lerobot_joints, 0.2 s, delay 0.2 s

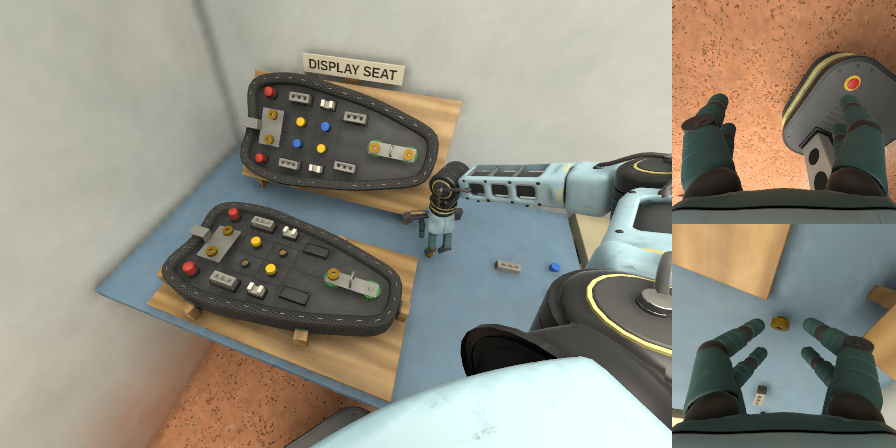R joints 73 82 -104 94 -99 62 -138, 385 -485 841, -3 -7 -100, 90 -43 0, 39, tips 18 -28 131, 19 28 131, -19 28 131, -19 -28 131. L joints -21 28 -41 51 -163 18 -30, 63 318 485, 0 0 -100, 48 -88 0, 112, tips 19 66 131, 19 -66 131, -19 -66 131, -19 66 131. Torso joints 756. Base. Head -29 50. Camera 118 -38 1452, 56 -31 -77, -48 -88 0
{"right_j1.pos": 73.4, "right_j2.pos": 81.6, "right_j3.pos": -104.4, "right_j4.pos": 93.7, "right_j5.pos": -99.1, "right_j6.pos": 62.5, "right_j7.pos": -138.5, "right_grip.pos": 35, "right_thumb_x.pos": 18.3, "right_thumb_y.pos": -27.6, "right_thumb_z.pos": 131.3, "right_index_x.pos": 18.6, "right_index_y.pos": 27.6, "right_index_z.pos": 131.3, "right_middle_x.pos": -18.6, "right_middle_y.pos": 28.2, "right_middle_z.pos": 131.4, "right_ring_x.pos": -18.6, "right_ring_y.pos": -28.0, "right_ring_z.pos": 131.3, "left_j1.pos": -21.0, "left_j2.pos": 27.8, "left_j3.pos": -41.1, "left_j4.pos": 51.5, "left_j5.pos": -162.7, "left_j6.pos": 18.2, "left_j7.pos": -29.9, "left_grip.pos": 100, "left_thumb_x.pos": 18.6, "left_thumb_y.pos": 66.1, "left_thumb_z.pos": 131.0, "left_index_x.pos": 18.6, "left_index_y.pos": -66.1, "left_index_z.pos": 131.1, "left_middle_x.pos": -18.6, "left_middle_y.pos": -66.1, "left_middle_z.pos": 131.1, "left_ring_x.pos": -18.6, "left_ring_y.pos": 66.1, "left_ring_z.pos": 131.0, "t1.pos": 755.6, "forward.pos": 0.0, "left.pos": 0.0, "turn_left.pos": 0.0, "pan.pos": -28.7, "tilt.pos": 50.0}

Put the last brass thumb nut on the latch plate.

{"right_j1.pos": 73.8, "right_j2.pos": 82.6, "right_j3.pos": -103.9, "right_j4.pos": 94.3, "right_j5.pos": -98.4, "right_j6.pos": 63.2, "right_j7.pos": -137.9, "right_grip.pos": 35, "right_thumb_x.pos": 18.3, "right_thumb_y.pos": -27.7, "right_thumb_z.pos": 131.2, "right_index_x.pos": 18.6, "right_index_y.pos": 28.1, "right_index_z.pos": 131.6, "right_middle_x.pos": -18.6, "right_middle_y.pos": 27.2, "right_middle_z.pos": 131.4, "right_ring_x.pos": -18.6, "right_ring_y.pos": -27.9, "right_ring_z.pos": 131.2, "left_j1.pos": -21.1, "left_j2.pos": 27.9, "left_j3.pos": -41.1, "left_j4.pos": 51.5, "left_j5.pos": -162.7, "left_j6.pos": 18.2, "left_j7.pos": -29.9, "left_grip.pos": 100, "left_thumb_x.pos": 18.6, "left_thumb_y.pos": 66.1, "left_thumb_z.pos": 131.0, "left_index_x.pos": 18.6, "left_index_y.pos": -66.1, "left_index_z.pos": 131.1, "left_middle_x.pos": -18.6, "left_middle_y.pos": -66.1, "left_middle_z.pos": 131.1, "left_ring_x.pos": -18.6, "left_ring_y.pos": 66.1, "left_ring_z.pos": 131.0, "t1.pos": 755.6, "forward.pos": 0.0, "left.pos": 0.3, "turn_left.pos": 0.0, "pan.pos": -28.7, "tilt.pos": 50.0}
